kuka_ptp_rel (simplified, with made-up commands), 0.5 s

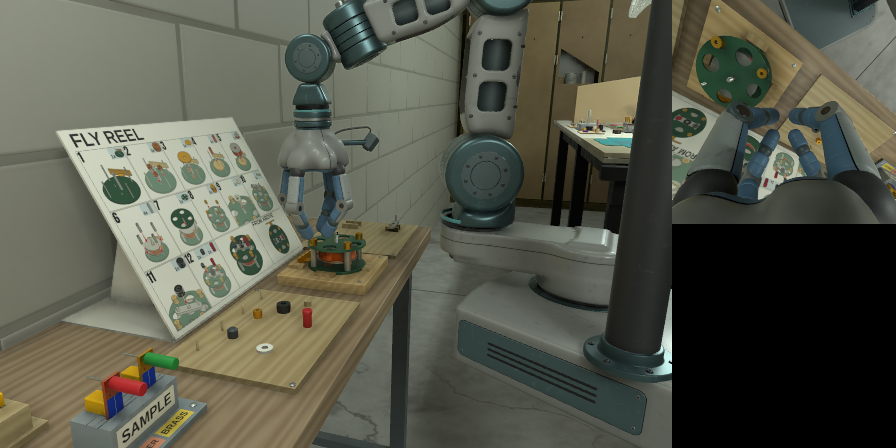R joints -21 -23 -10 128 0 63 -67, 403 235 110, 0 -1 -100, -34 94 -1, 24, tips 0 -22 158, 22 0 157, 0 22 158, -22 0 157. Torso joints 583. Base. Camera -233 713 317, 75 -62 -25, -64 -77 -1

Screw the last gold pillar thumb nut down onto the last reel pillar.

PTP_REL {A1 -5.34, A2 -4.33, A3 8.68, A4 -7.41, A5 -0.65, A6 -1.26, A7 -8.55}
